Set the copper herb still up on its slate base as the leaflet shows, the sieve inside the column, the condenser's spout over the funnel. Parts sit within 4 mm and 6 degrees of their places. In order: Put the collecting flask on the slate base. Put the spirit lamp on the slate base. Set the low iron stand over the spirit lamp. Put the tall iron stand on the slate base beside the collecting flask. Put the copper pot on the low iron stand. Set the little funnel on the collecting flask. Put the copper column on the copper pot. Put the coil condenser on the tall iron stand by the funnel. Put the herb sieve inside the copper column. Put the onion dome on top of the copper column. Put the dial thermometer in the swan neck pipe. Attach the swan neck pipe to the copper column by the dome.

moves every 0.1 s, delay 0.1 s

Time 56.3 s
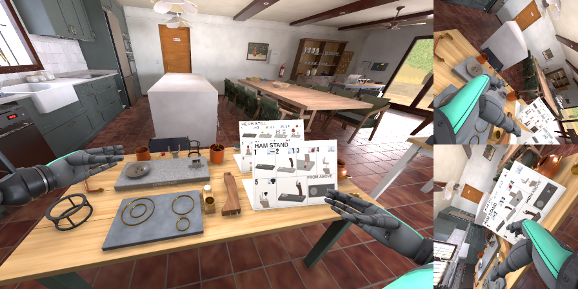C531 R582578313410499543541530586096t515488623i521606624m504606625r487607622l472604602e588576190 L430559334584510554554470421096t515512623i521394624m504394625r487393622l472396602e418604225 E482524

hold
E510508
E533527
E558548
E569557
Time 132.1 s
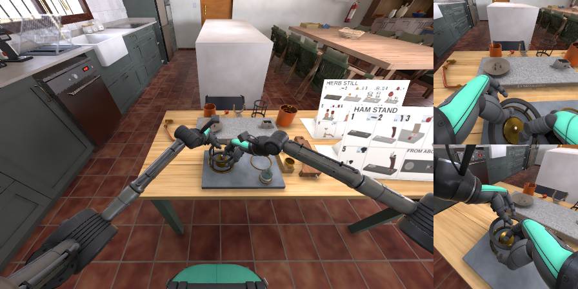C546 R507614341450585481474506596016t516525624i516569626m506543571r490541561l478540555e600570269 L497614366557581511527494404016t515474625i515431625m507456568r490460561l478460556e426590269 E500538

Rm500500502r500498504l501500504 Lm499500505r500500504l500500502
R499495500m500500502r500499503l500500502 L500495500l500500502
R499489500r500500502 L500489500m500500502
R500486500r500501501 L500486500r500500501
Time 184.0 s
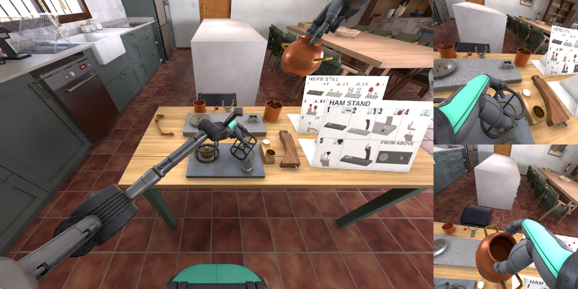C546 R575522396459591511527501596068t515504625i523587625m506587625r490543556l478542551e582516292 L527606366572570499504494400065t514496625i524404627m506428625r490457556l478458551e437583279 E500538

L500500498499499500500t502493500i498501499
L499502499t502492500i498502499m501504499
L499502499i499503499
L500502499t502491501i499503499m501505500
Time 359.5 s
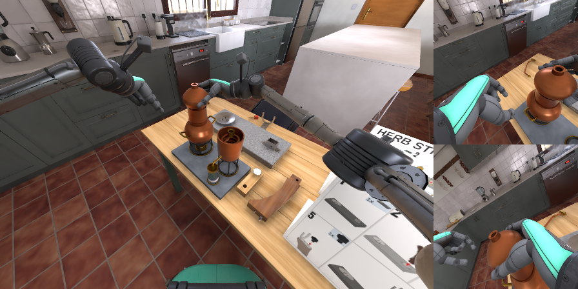C546 R478564377412535468465498594095t514490623i520602626m503597627r488597622l472597606e568554295 L447562359537591520548500413018t515476625i515430625m507457574r490460566l478461559e382536268 E500538

R500504499
R500504500
R500502500
R500499499
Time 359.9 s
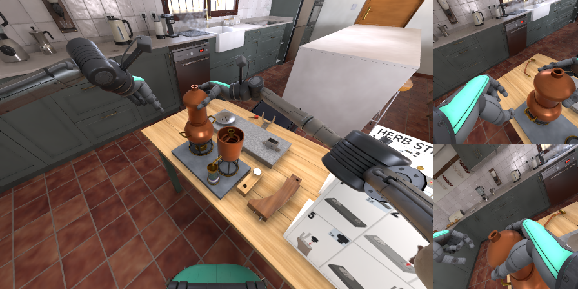C546 R478566377412535468465498594095t514490623i520602626m503597627r488597622l472597606e568555295 L447562359537591520548500413018t515476625i515430625m507457574r490460566l478461559e382536268 E500538

R500499500
hold
hold
hold
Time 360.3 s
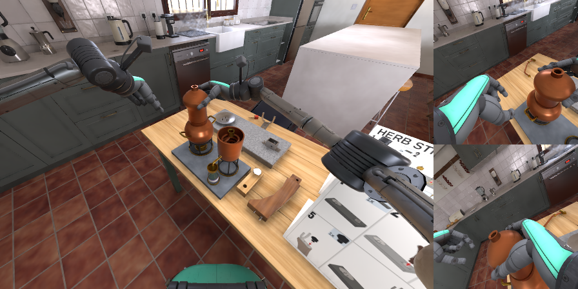C546 R478566377412536468465498594095t513490623i520602626m503597627r488597622l472597606e568555295 L447562359537591520548500413018t515476625i515430625m507457574r490460566l478461559e382536268 E500538

hold
Rt500521504i498489503m502488500
Rt500509502i499495501m501495500
Rt500500499i500501500m500501500
Rt500499499r500501500
Rt500499499i499502499m500503500r500503500l500502499
Rt500498499i499503499m500503500r500504500l500503499
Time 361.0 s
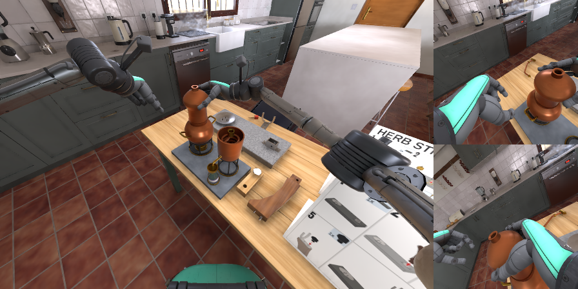C546 R478566377412535468465498594096t513488622i521602625m503598627r488597622l472597606e568555295 L447562359537591520548500413018t515476625i515430625m507457574r490460566l478461559e382536268 E500538

R500500499t500495498i499506497m500506500r500506500l500505498
Rt499491496i500513493m501514495r500514497l500508495
Rt501493497i500511493m501513494r500515495l500511493
Rt502496498i501513491
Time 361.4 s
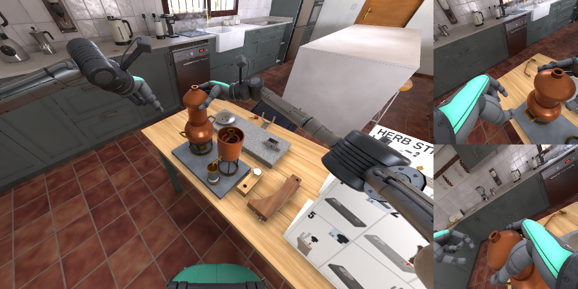C546 R478566377412536468465498594096t513481619i520609623m503609625r488608620l473602604e568555295 L447562359537591520548500413018t515476625i515430625m507457574r490460566l478461559e382536268 E500538

Ri501504496m500504497
Ri501501500
Ri500498502m500501499l499504497
hold
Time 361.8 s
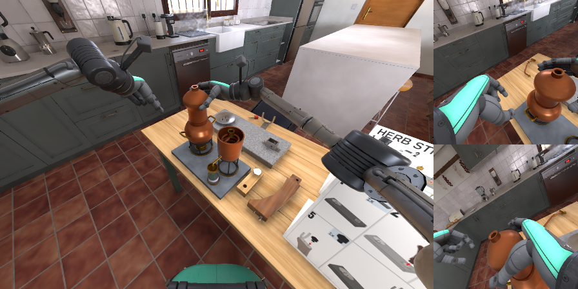C546 R478566377412535468465498594096t515479618i521616618m504615620r488616617l473609599e568555295 L447562359537591520548500413018t515476625i515430625m507457574r490460566l478461559e382536268 E500538

hold
R509488503 L515498496500499500500t500503500i500497500
R519475506 L531497491500498500500
R527465509500501499500 L544495488500498500500t500506500i500495500
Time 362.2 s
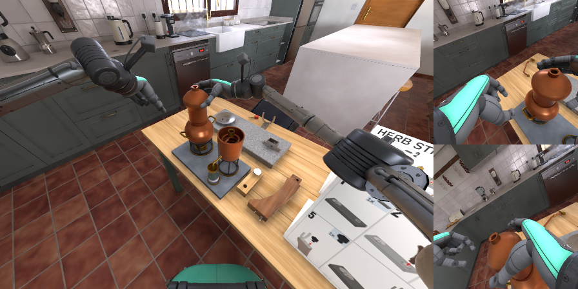C546 R481562378412536468465498594096t515479618i521615619m504615620r488616617l472611598e569554295 L451562358537590521549500413020t515478625i515429625m507457574r490460566l478461559e383536269 E500538

R531464508500503496500 L550495487500497500500t500503500i500498500
R536470501500507492500 L552495486501497500500t500506500i500494500e528496529
R541480493500510489500 L552495486501497500500t500502500i500498500e530495528
R544489486500511487500 L552494485500497499500t500506500i500494500e534495528
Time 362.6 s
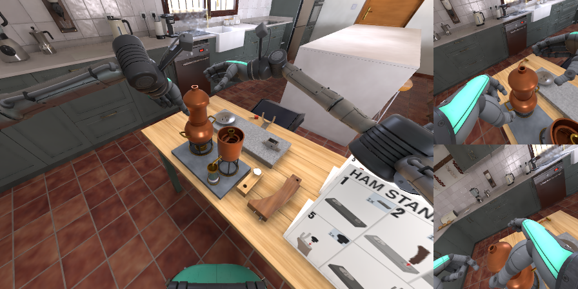C546 R494550380413543475472500596096t515479618i521615619m504615620r488616617l472611598e577546295 L472560353536590523553500415028t515483625i515423625m507457574r490460566l478461559e392536279 E500538

R545494482501511487500e548477476 L552494485500497499500e538496527
R544498480500511487500 L551496486500497500500e541496525
R544497481500511487500 L551495486500497500500e543495522
R543499481500511486500 L551497486500498500500e545495519
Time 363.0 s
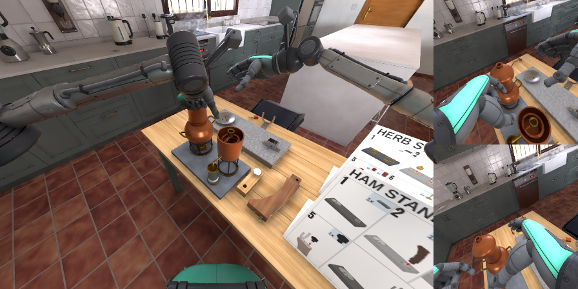C546 R513548373420559490490504599096t515479618i521615619m504615620r488616617l472611598e598537285 L494558347536590524557500418035t515488625i515419625m507457574r490460566l478461559e408534291 E500538

R543498481500511486500 L551499486501498500500e548496516
R543498481500511486500 L550504486501497499500e550499513
R543498481500511486500 L550509486501497499500e548494509
R540498483500510487500 L547518487500497499500e545492505
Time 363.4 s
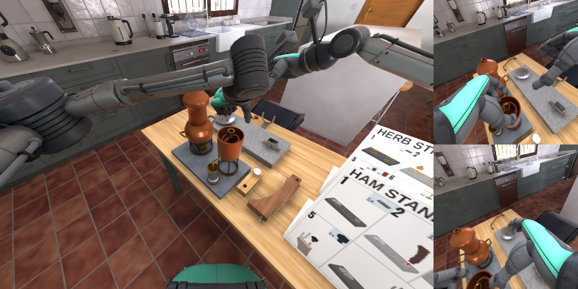C546 R533548366432573503508503600096t515479618i521615619m504615620r488616617l472611598e610530273 L516558342536590526560500420035t515488625i515419625m507457574r490460566l478461559e429532298 E500538

R535498485500509489500 L542525488500497499500e542500501
R528499488500507491500 L535534490500497500500e536511499
R520499491500505493500 L529542491501498500500e530518498
R510500496499503496500 L521548494501498499500
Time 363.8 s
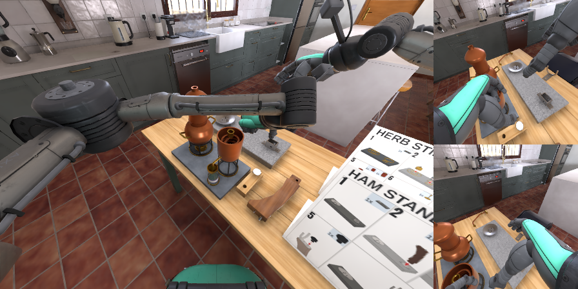C546 R547548360444582512521500598096t515479618i521615619m504615620r488616617l472611598e617528263 L533572338534590528564500423035t515488625i515419625m507457574r490460566l478461559e447533300 E500538

R503499499 L514549496500497499500
L507551497500497499500
L503551498500498499500e506540492
L501548499501498499500e503547488
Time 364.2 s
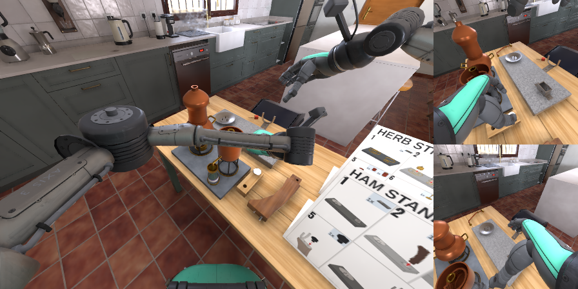C546 R549548359446584512523501597096t515479618i521615619m504615620r488616617l472611598e618528261 L538593336534589530567500426035t515488625i515419625m507457574r490460566l478461559e455543298 E500538

L501543499501497499500e504543487
L501534499e503529489
L500525499e502520491
L500513499500499500500e501511495
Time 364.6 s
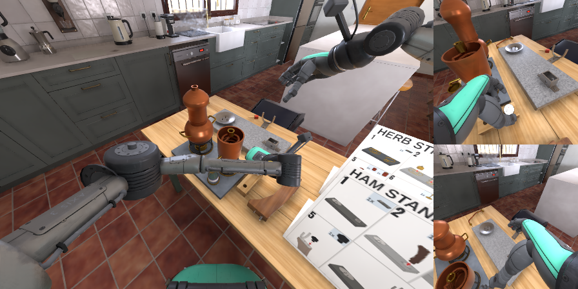C546 R549548359446584512523501597096t515479618i521615619m504615620r488616617l472611598e618528262 L539610336533589531569500428035t515488625i515419625m507457574r490460566l478461559e457560293 E500538

Le500505498
hold
hold
R500500500 L498509500e498509496
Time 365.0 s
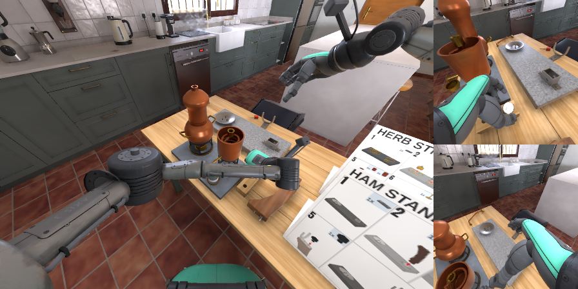C546 R549548359446584512523501597096t515479618i521615619m504615620r488616617l472611598e618528262 L539612336533589532570500428035t515488625i515419625m507457574r490460566l478461559e457563292 E500538

L497518500e498517492
L497522500
L498521500
L499517499
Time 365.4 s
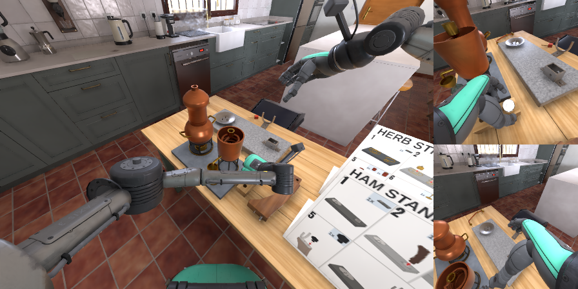C546 R549548359446584512523501597096t515479618i521615619m504615620r488616617l472611598e618528262 L538619336533589531570500428035t515488625i515419625m507457574r490460566l478461559e457568289 E500538

L500512499e501509494
L500507499
hold
hold
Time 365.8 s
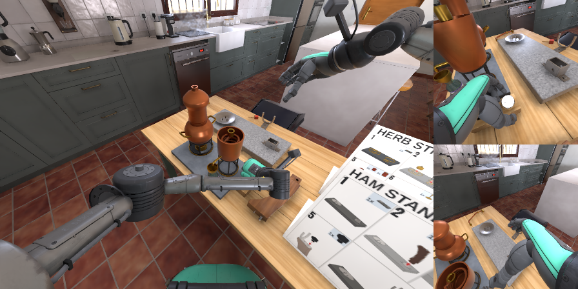C546 R549548359446584512523501597096t515479618i521615619m504615620r488616617l472611598e618528262 L537624336533589531570500428035t515488625i515419625m507457574r490460566l478461559e457571287 E500538

hold
Lt500493500i500505500
hold
Li500505500
Lt500496500i500504500
Lt500496500i500504500
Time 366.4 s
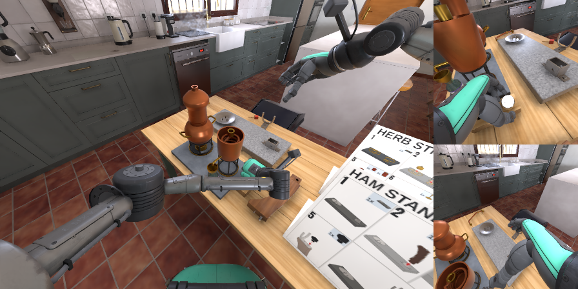C546 R549548359446584512523501597096t515479618i521615619m504615620r488616617l472611598e618528262 L537624336533589532570500428027t515482625i515424625m507457574r490460566l478461559e457571287 E500538

Lt500496500i500504500
Lt500496500i500504500
Lt500495500i500504500
Lt500495500i500504500
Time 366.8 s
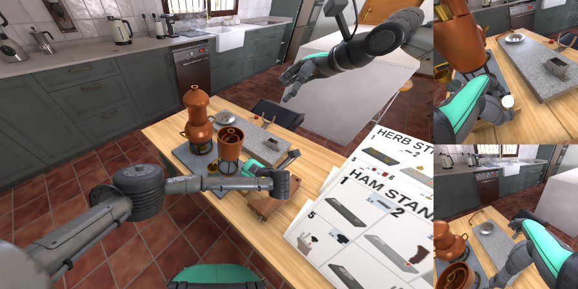C546 R549548359446584512523501597096t515479618i521615619m504615620r488616617l472611598e618528262 L537624336533589532570500428020t515477625i515428625m507457574r490460566l478461559e457571287 E500538

Lt500499500i500501500
Lt500496499i500504499
Lt500491497i501509498m500500497r500499498l501499498
Lt501487496i502513497r500500497
Lm500500497l501499497
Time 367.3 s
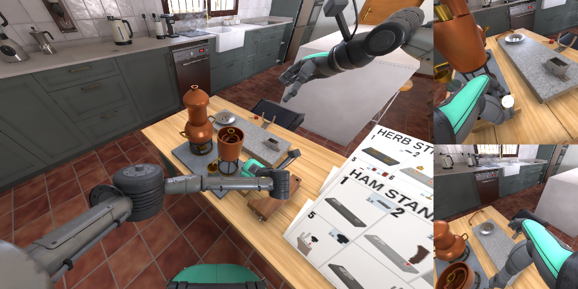C546 R549548359446584512523501597096t515479618i521615619m504615620r488616617l472611598e618528262 L537624336533589532570500428017t515475624i515430625m507457573r490460565l478461559e457571287 E500538

Lm500500497r500500497
Lt501488498m500500497r500500497l500500498
Lm500500497l500500498
Lm500500497r500500497l500500498
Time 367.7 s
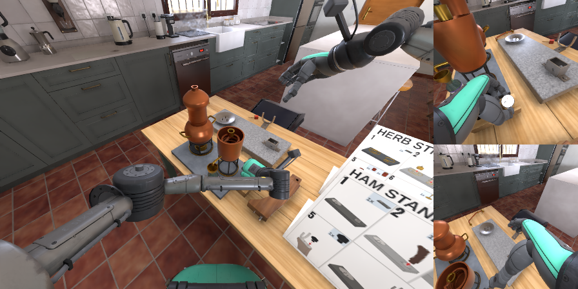C546 R549548359446584512523501597096t515479618i521615619m504615620r488616617l472611598e618528262 L537624336533589532570500428015t515474624i516430625m507457569r490460562l479460556e457571287 E500538

hold
Rl500502498 Lm500500497r500499497l500499498
Rt500502501i501497502m501499501r500492502l500501499
Rt500505503i502494504m501496503r500458500l501480509
Rt500509505i502492505m502493504r501433479l504445502 Lm500499498r500499498l500499498
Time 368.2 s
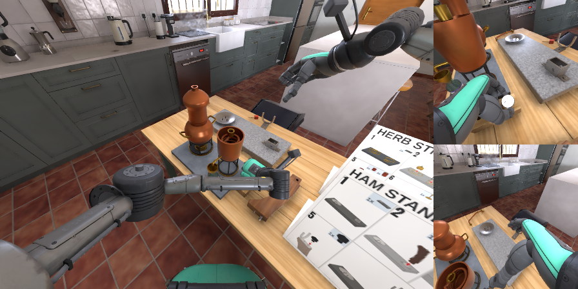C546 R549548359446584512523501597096t515479618i521615619m504615620r488614617l473610598e618528262 L537624336533589531570500428015t515474624i516430625m507457565r490459558l478459553e457571287 E500538

Ri502493504m502492504r502438453l507431475
Rr501466451l504452454
Rl502483461 Lr499498499
Rr501499493
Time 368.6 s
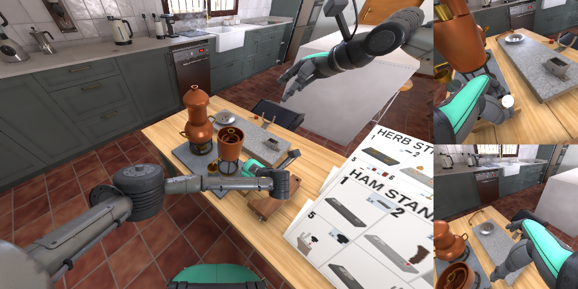C546 R549548359446584512523501597096t515487623i524606624m506607625r489541577l478540579e618528262 L537624336533589531570500428016t515474624i516430625m507456563r490458556l478458551e457571287 E500538

Rr501500498
R505500499499503499500t500501500i500499500m500499500r500500498l501500498 L500491500
R515501498498508499500t500509503i500496502m500495501r500500497l501500497 L500476501
R525501496497513498500t500501500i500499500m500497500r500500499l501500499 L500461501
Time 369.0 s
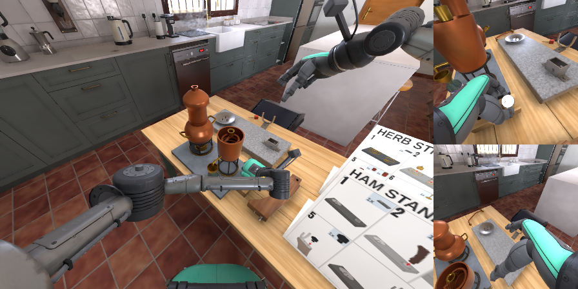C546 R550548359447584512524501597096t515488623i524605624m506606625r490540567l478539561e618528261 L537623336533589531570500428016t515474624i516430625m507456563r490457556l478458551e457571287 E500538

R531502495496516498500t500504501i500497501m500499500 L501452500e498482510
R533502495495518498500t500510502i500494501m500497500r500501499l500500499 L501448500e499473514
R533503495495519497500t500503500i500501499m500498500r500501500l500500501 L500447501e500462517
R533503495495519497500t500503500i500498499m500495500l500500501 L499447501e500453517
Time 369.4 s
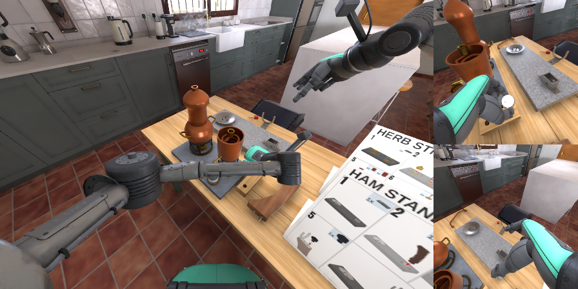C546 R562549358452586519545506589091t515495625i524598627m506603625r490540566l479539559e620528257 L538604336533589532570500428016t515474624i516430625m507456563r490457556l478458551e456563292 E500538

R533503496495518497500t500500499i500499498m500495500r500500501l500500501 L499447501500500501500e500447515
R534503495495518497500t500503499i500497498m500495500 L500447501e501445511
R534503495495518497500t500503500m500495500 L500448501e501444507
R533502496495518498500t500504500m500495500 L500447501e501443502
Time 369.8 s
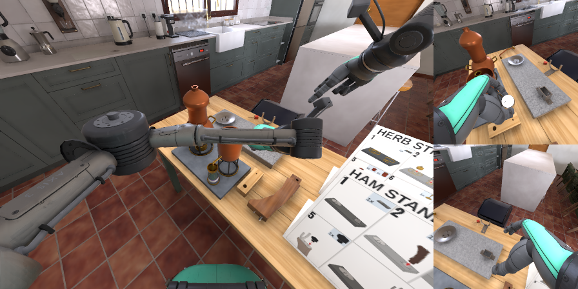C546 R577551356462589524568509573081t515499625i523593627m506597625r490541566l479539560e621527255 L538582336533589532570500428016t515474624i516430625m507456563r490457556l478458551e456542298 E500538

R532503496495519498500t500505500i500496500m500495500 L500447501e501450498
R533502496495519497500i500495500m500495500 L500446501e502449493
R533503496495518497500t500504500i500495500m500495500 L499447501499500501500e501448490
R533502496495518497500t500504500i500495500m500495500 L500448501e502454487
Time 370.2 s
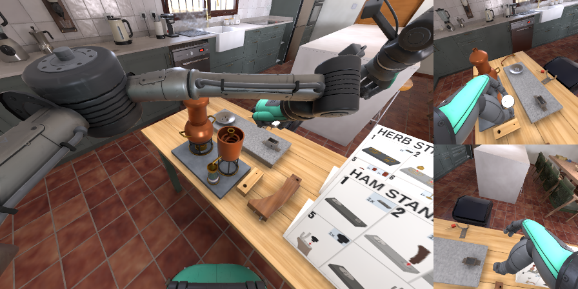C546 R592552354472592527585512551071t515504624i523589625m506591625r490541566l479539560e621527254 L538559336533589532569500428016t515474624i516430625m507456563r490457556l478458551e456520297 E500538

R533504495494519497500t500504500i500495500m500495500 L500454500e501464487
R533502497495519497500t500504500i500495500m500495500 L500459501e502471488
R532502496495518498500t500504500i500495500m500495500 L500468501t502488497m500499500e503476489
R533503496495518497500t500504500i500495500m500495500 L500480501e502484492
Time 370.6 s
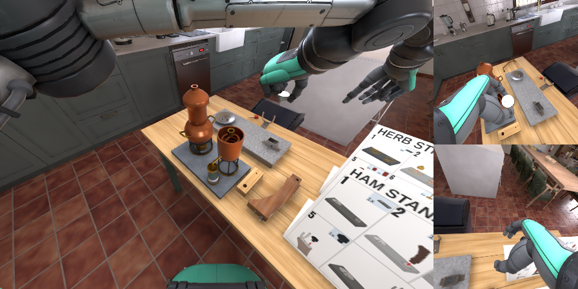C546 R606553353482595526596511525060t515508624i523583625m506584625r490541566l479539560e620526256 L538538336533589531569500428016t515474624i516430625m507456563r490457556l478458551e456503292 E500538

R533503496495518497500t500504500i500495500m500495500 L500490500
R533504496495519497500t500509500i500495500m500495500
R533503497495519497500t500504500i501495500m500495500
R533502497495518497500t500508500i500495500m500495500
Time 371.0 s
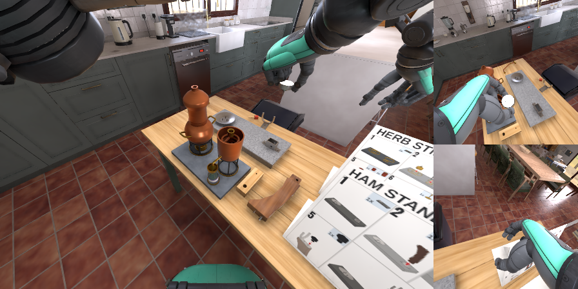C546 R621555351492597522600509497049t515514624i523577625m506578625r490541566l479539560e618526260 L538533336533589531569500428016t516474624i516430625m507455563r490457556l478458551e457499290 E500538

R533502497495518498500t500504500i500495500m500495500
R532503496495518497500t500504500i500495500m500495500
R530503497496517497500t500504500i500495500m500495500
R526502498497514497500t500504500i500497500m500496500
